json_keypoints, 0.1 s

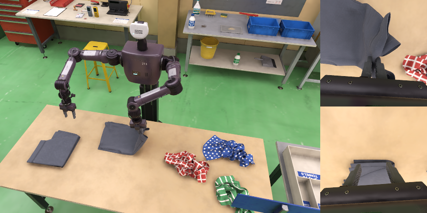R 421 -514 941, 17 0 -98, 1 100 0, 59. L 477 69 955, 1 14 -99, -6 99 14, 8. Base. Camera 1396 371 2217, -69 -12 -72, -19 98 1
{"right": {"points": [400.4, -514.3, 1059.2, 421.0, -554.1, 940.9, 421.4, -474.7, 941.0]}, "left": {"points": [476.4, 52.2, 1074.0, 476.3, 82.5, 957.1, 478.1, 54.5, 953.3]}, "base": [0.0, 0.0, 0.000]}

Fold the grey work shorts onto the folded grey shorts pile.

{"right": {"points": [400.1, -514.0, 1059.6, 420.6, -553.9, 941.4, 421.0, -474.5, 941.3]}, "left": {"points": [476.4, 52.0, 1075.0, 475.9, 81.6, 957.9, 477.7, 54.9, 954.3]}, "base": [0.0, -0.1, 0.000]}
